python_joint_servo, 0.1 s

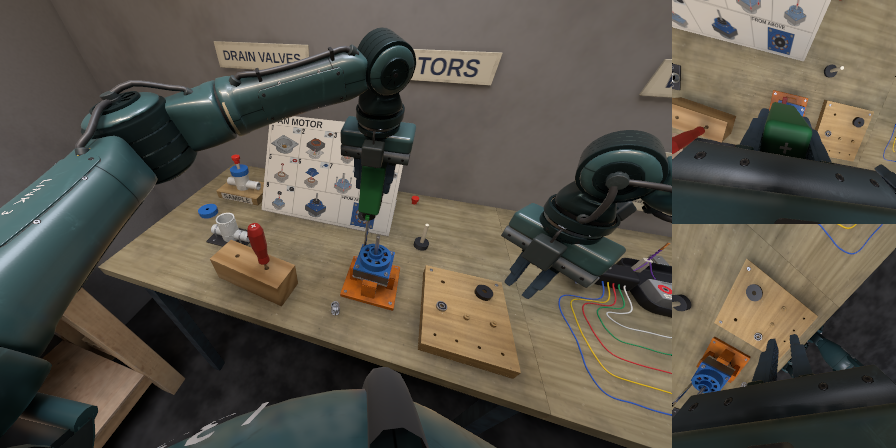R joints 97 59 -93 118 -85 92 -73, 397 -239 179, 0 0 -100, -74 -67 0, 18. L joints 97 13 -81 79 84 -96 58, 530 13 257, 22 -2 -98, -13 -99 -1, 42. Torso joints 379. Base. Head 10 41. Camera 110 14 515, 74 13 -66, 17 -99 0
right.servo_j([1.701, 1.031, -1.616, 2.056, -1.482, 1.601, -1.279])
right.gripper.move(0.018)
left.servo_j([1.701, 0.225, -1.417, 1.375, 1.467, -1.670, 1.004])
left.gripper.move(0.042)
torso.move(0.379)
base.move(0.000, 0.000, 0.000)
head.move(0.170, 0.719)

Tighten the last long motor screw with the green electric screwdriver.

right.servo_j([1.701, 1.028, -1.616, 2.049, -1.480, 1.602, -1.282])
left.servo_j([1.684, 0.228, -1.428, 1.376, 1.458, -1.654, 1.003])
left.gripper.move(0.032)
